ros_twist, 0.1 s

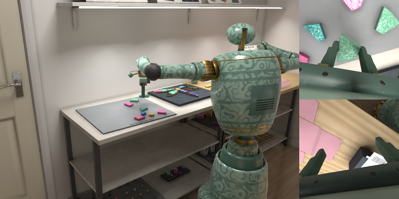R 399 -401 152, 0 0 -100, -87 49 0, 110. L 401 521 91, 0 1 -100, 95 -31 -1, 45. Base. Camera -1230 1031 638, 90 -30 -32, -32 -95 0

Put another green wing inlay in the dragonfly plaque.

right_twist: {linear: {x: 0.000, y: 0.000, z: 0.000}, angular: {x: 0.00, y: 0.00, z: 0.00}}
right_gripper: {position: 0.110}
left_twist: {linear: {x: 0.158, y: -0.172, z: -0.003}, angular: {x: -0.07, y: 0.05, z: -1.10}}
left_gripper: {position: 0.041}
cmd_vel: {linear: {x: 0.000, y: 0.000}, angular: {z: 0.00}}
